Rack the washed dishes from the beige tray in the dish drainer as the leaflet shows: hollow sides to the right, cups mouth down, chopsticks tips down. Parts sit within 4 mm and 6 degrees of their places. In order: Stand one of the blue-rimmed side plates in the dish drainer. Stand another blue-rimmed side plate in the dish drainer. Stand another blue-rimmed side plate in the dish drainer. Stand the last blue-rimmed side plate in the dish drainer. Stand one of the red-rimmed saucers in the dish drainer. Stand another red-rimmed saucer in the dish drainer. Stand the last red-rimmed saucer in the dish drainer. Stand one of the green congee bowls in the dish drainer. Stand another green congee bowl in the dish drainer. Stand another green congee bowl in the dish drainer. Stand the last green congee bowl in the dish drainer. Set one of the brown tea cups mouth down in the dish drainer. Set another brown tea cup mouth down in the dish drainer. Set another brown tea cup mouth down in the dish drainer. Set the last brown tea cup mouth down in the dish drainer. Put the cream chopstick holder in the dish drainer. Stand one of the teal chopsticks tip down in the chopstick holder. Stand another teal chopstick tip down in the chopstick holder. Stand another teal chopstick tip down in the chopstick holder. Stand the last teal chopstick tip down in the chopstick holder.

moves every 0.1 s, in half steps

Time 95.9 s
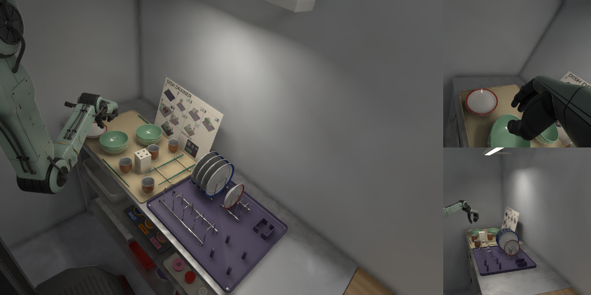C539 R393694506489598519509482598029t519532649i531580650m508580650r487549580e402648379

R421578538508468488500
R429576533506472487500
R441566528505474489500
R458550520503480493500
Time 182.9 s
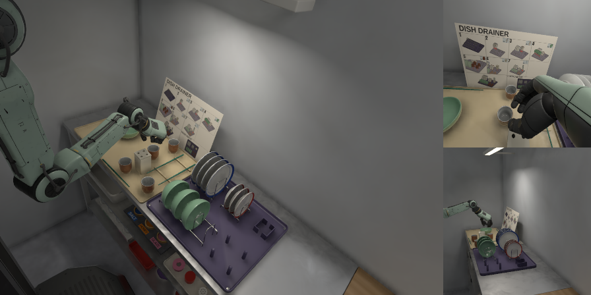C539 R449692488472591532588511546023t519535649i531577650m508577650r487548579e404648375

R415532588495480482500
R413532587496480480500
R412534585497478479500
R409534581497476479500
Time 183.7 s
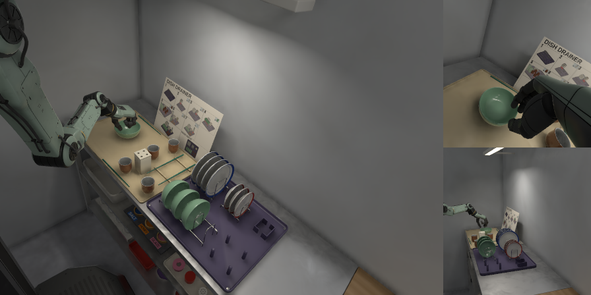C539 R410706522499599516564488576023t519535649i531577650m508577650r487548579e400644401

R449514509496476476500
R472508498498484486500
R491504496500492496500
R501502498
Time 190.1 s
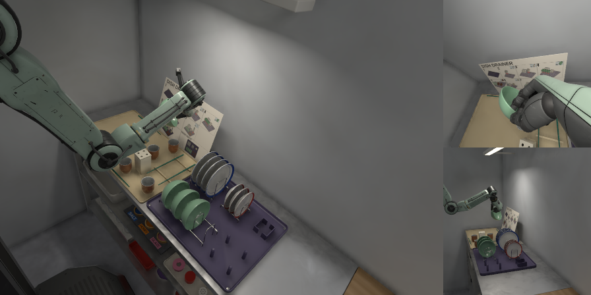C539 R470653489424557530560546565000t520548648i531566650m509565649r486551567e434639398

R564466419517518515500
R563468417517518515500
R558474417516518514500
R553478419515516511500m499493497
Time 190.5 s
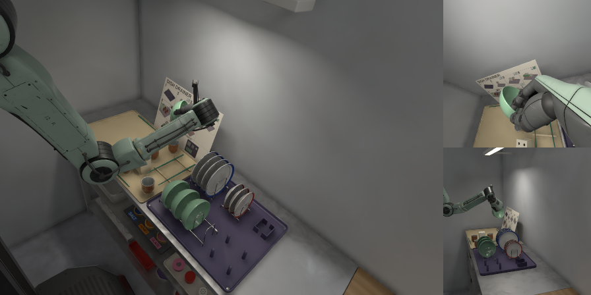C539 R484645472424544548565544562000t520548648i531566650m509565649r486551567e436641387

R543486432513512510500
R536492442511510510500
R537496435511510510500
R541498422511512510500
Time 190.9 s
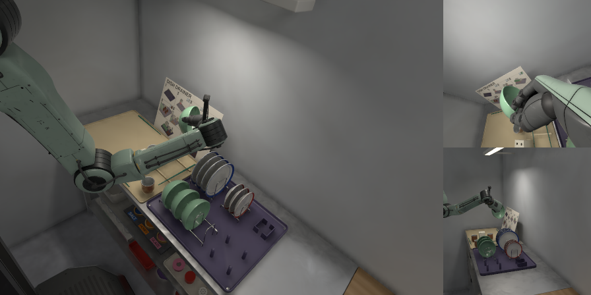C539 R493642457427533559568544559000t520548648i531566650m509565649r486551567e436642381

R542504409512512508500
R543512403514512509500
R539520401513512510500
R536526404511512510500
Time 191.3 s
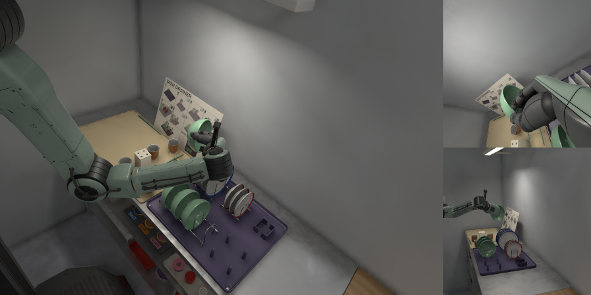C539 R503644436431522569571543556000t520548648i531566650m509565649r486551567e437642373

R533534405510510507500
R529542405508508506500
R525548408506508505500
R522554411506506505500
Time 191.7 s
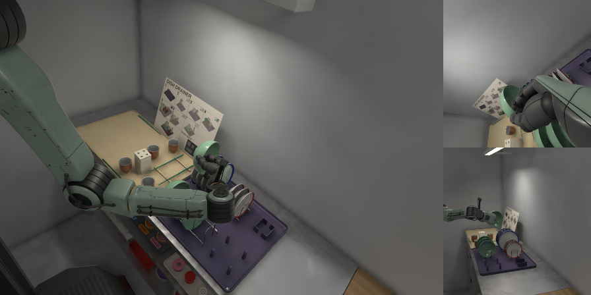C539 R510653415436514576573543554000t520548648i531566650m509564649r486551567e438641366

R518560414505504504500
R516564417503504504500m499495498
R515562425503504504500
R510560432
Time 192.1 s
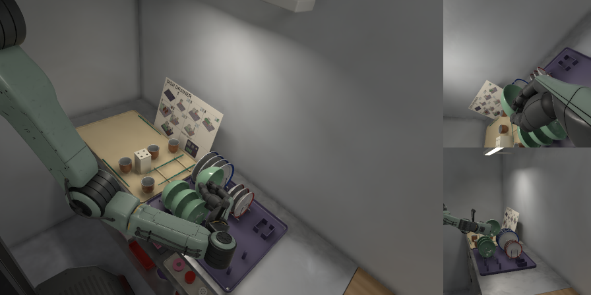C539 R514666397439508579573543553000t520548648i531566650m508565649r486551567e444638358

R506558439500500500500
R507552446500502500500
R506542459
R503530470
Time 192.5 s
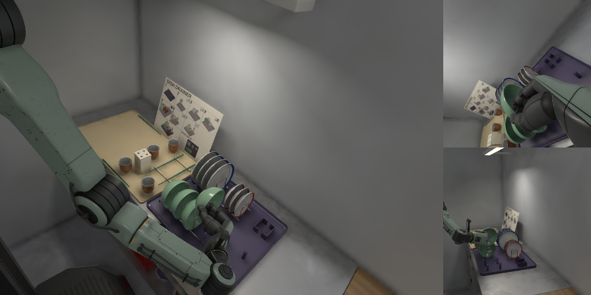C539 R515678385440507579573543552000t520548648i531566650m508565649r486551567e452633351

R500514485
R499504497
hold
hold
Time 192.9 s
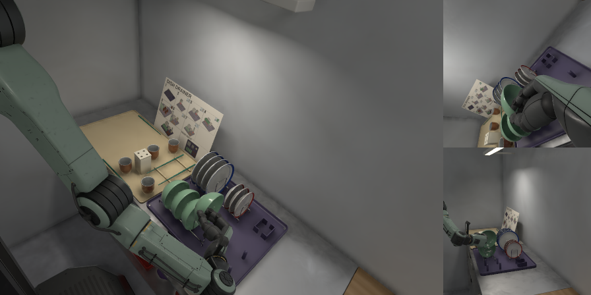C539 R515680383439508579574544552000t520548648i531566650m508564649r486551567e454631350

R496510505501510503500
R494522508502518505500
R496528509497514512500t500514495
R500530509486508516500
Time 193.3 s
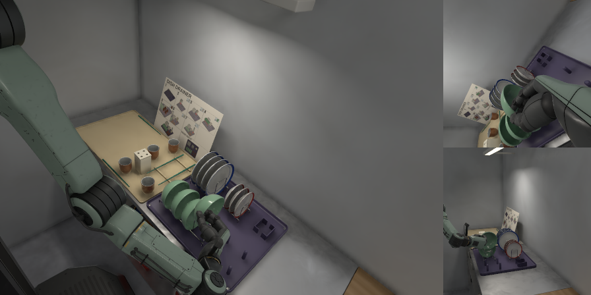C539 R515684384446506584576548545000t520547648i531566650m508564649r486551567e449634351

R508530511475504521500
R515526511468502527500
R516524512464500530500
R515522516462500529500
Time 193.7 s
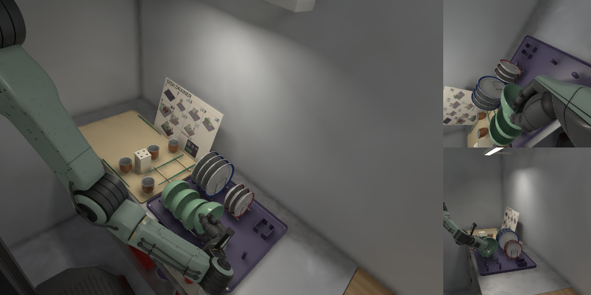C539 R518691387446514583564571530000t519547648i531566650m508565649r486551567e451634354

R514520518464502525500
R510520516470502521500
R507520510478500514500
R504520506488500508500
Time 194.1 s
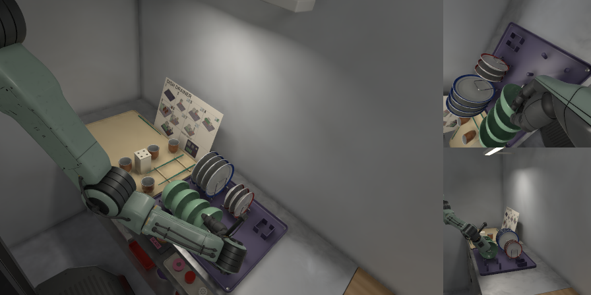C539 R520696390443524579551585511000t519547648i531566650m508565649r486551567e454633358

R503512504495500502500
hold
R498498499500500500500
hold
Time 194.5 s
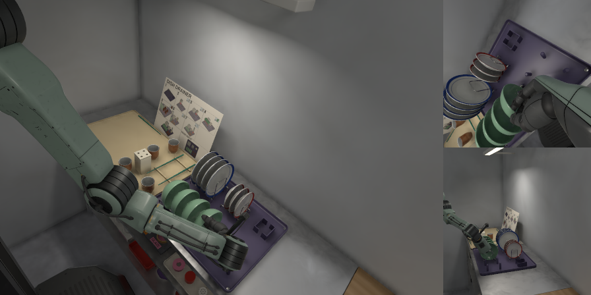C539 R520698390443525578550586509000t519547648i531566650m508565649r486551567e455632358

R500500500t500511496i498492497m499496498
Rt500504499i500497499m500499499
Rt500499500i500501500m500501500
hold
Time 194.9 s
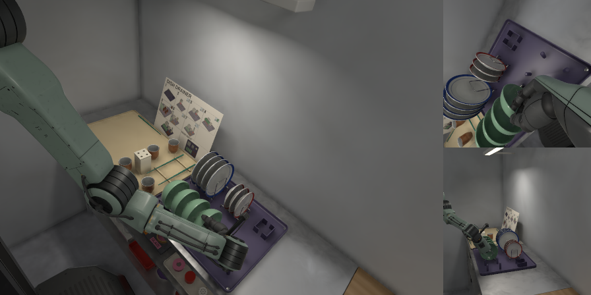C539 R520698390443525578550586509001t519546648i531567650m508566649r486551567e455632358

Rt500499500i500501500m500501500
Rt500499500m500501500
hold
Rt500496500i499503499m500503500
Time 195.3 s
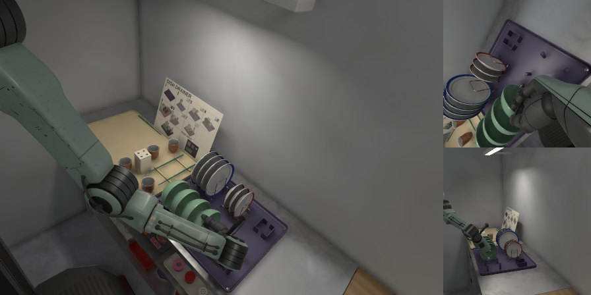C539 R520698390443525578550586509004t519545648i531569651m508567649r486551567e455632358

Rt500497500m500503500
Ri499503499
Ri500501500r500499502
R502498496497502496500t500498500i501501500m500502500r500499506
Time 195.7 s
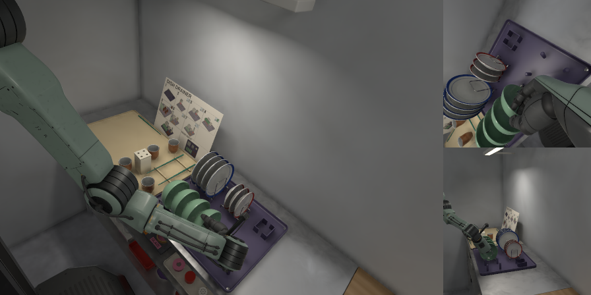C539 R520698390443525578550586509009t519542648i530572650m508570650r486551567e455632358

R503496495494504495500t500497500m500503500r500499507
R504494491491508491500i500501500r500499507
R506490487486510487500r500499506
R506482483483510485500r501498505
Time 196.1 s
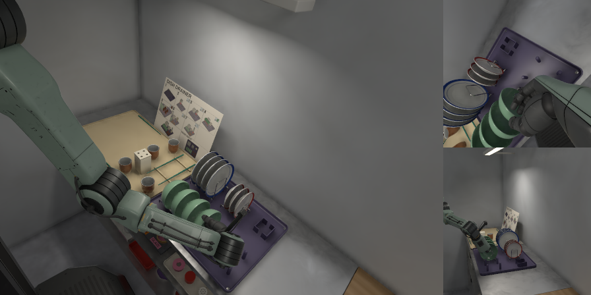C539 R522697388450535579557583499014t519540648i530573650m508573650r486549576e449636360

R505474480482512483500
R499472482485512484500
R495474487490508489500r500500501
R497484492494504495500
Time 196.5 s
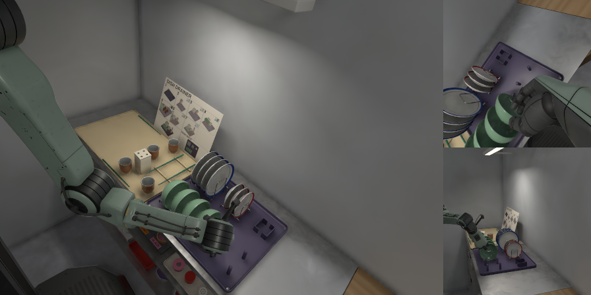C539 R522692384461550577565574485014t519540648i530573650m508573650r487548579e439641362

R499494497
hold
hold
R510488520495490491500t500497500i500503500m500502500
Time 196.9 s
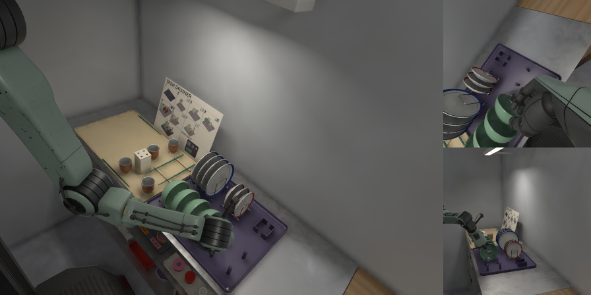C539 R522691384462551577565574484014t519540648i530573650m508573650r487548580e438641362

R519474540488480483500
R518468550485476480500t501494500i500505500m500505500
R513468557484474477500t501498500i500502500m500502500
R502470567483472475500t500496500i500504500m500505500
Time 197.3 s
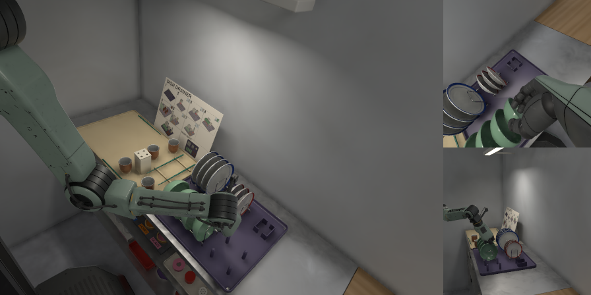C539 R526685393458565564578562489023t520535648i530577650m508577650r487548580e439641367

R489470576481470474500t500498500i500502500m500502500
R474472585480468471500t500495500i500505500m500505500
R464474591480466471500t500498500i500502500m500502500
R450478598480466471500t500495500i500504500m500505500
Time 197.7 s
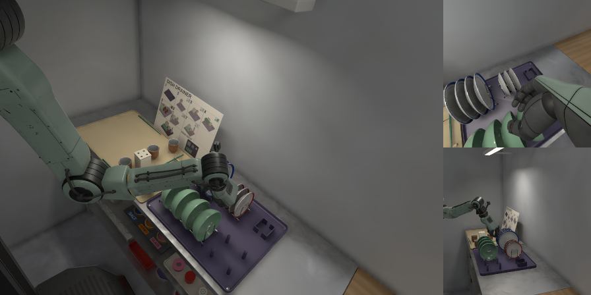C539 R521680411461582542591542502031t519531648i530581650m508581650r487548580e433643374

R438484599480466471500t500498500i500502500m500502500
R432490594482468472500t500495500i500505500m500505500
R427492590483470475500t500498500i500501500m500501500
R425496584484472477500t500496500i500504500m500504500
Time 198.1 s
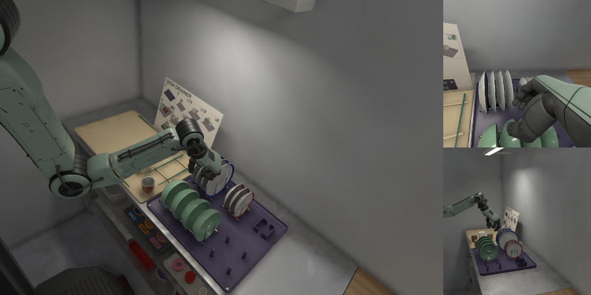C539 R507677431473594519595523520039t519527648i530585650m508586650r487548580e419646378

R426500578486472478500t500493500i500506500m500506500
R426504574486474478500t500497500i500503500m500503500
R423506570485476480500t500495500i500504500m500504500
R422508568487476481500t500499500i500501500m500501500
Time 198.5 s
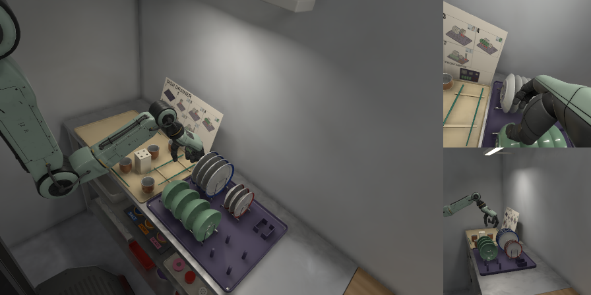C539 R491678447488599503592510537048t519523648i530590650m508590650r487548580e410648378

R422510563487476481500t500495500i500505500m500505500
R422512559487476481500t500493500i500507500m500507500
R421516556487476481500t500490500i500510500m500510500
R420520553487476481500t500490500i500509500m500509500
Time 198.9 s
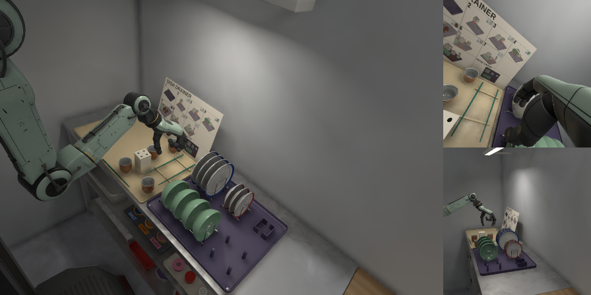C539 R474681460506599491585500553063t519515648i530598650m508598650r487548580e404648375

R418520552487474481500
R415524551485474480500
R413528545485474480500
R411532540485474480500
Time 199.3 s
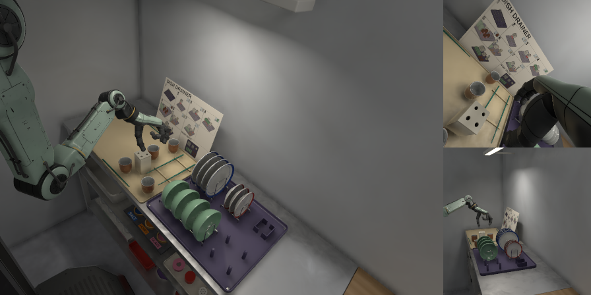C539 R455686471525595482572494569075t519509648i531603650m508603650r487548580e403648375

R409536535483472479500
R408540532482470476500
R408548523481468474500
R410552513481468475500
